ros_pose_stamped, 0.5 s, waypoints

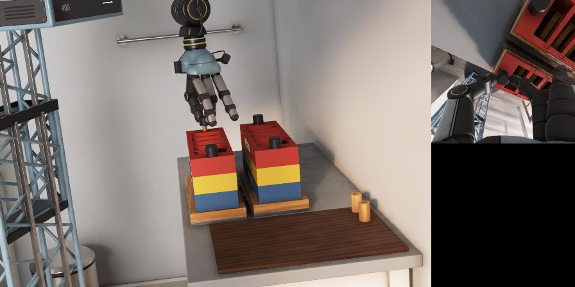R 398 184 199, 3 -2 -100, 76 -65 4, 23, tips 0 -25 176, 30 110 169, 0 22 178, -30 101 173. Base. Camera 1041 -1423 537, -35 91 -24, 94 33 -9
pose: {position: {x: 0.3984, y: 0.1842, z: 0.1993}, orientation: {x: 0.908, y: 0.419, z: 0.009, w: 0.015}}
gripper: {position: 0.0234}
thumb: {thumb_x: 0.0000, thumb_y: -0.0250, thumb_z: 0.1758}
index: {index_x: 0.0303, index_y: 0.1098, index_z: 0.1691}
middle: {middle_x: 0.0000, middle_y: 0.0217, middle_z: 0.1780}
ring: {ring_x: -0.0303, ring_y: 0.1011, ring_z: 0.1731}
base: {forward: 0.0000, left: 0.0000, turn_left: 0.000}

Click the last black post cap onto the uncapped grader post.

pose: {position: {x: 0.3981, y: 0.1843, z: 0.1870}, orientation: {x: 0.908, y: 0.419, z: 0.010, w: 0.015}}
gripper: {position: 0.0086}
thumb: {thumb_x: 0.0000, thumb_y: -0.0206, thumb_z: 0.1747}
index: {index_x: 0.0303, index_y: 0.1117, index_z: 0.1681}
middle: {middle_x: 0.0000, middle_y: 0.0154, middle_z: 0.1755}
ring: {ring_x: -0.0303, ring_y: 0.1008, ring_z: 0.1732}
